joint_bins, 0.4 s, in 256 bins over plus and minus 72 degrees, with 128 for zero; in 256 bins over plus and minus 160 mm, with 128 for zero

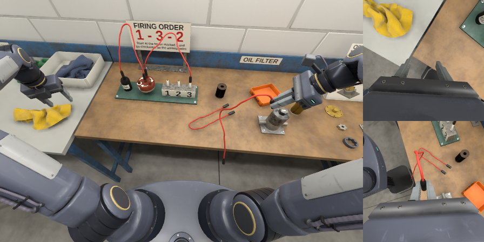R joints -10 5 -40 94 17 80 -106, 394 -331 285, 16 50 -85, 95 -32 -1, 14. L joints 35 22 7 75 -21 65 -2, 469 514 209, 14 6 -99, 39 -92 0, 66. Torso joints 558. Base. Head 0 56. Camera 43 0 699, 55 0 -83, 0 -100 0

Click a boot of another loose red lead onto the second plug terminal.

138 130 129 117 165 154 122 0 128 128 128 128 128 128 128 153 128 128 128 128 128 128
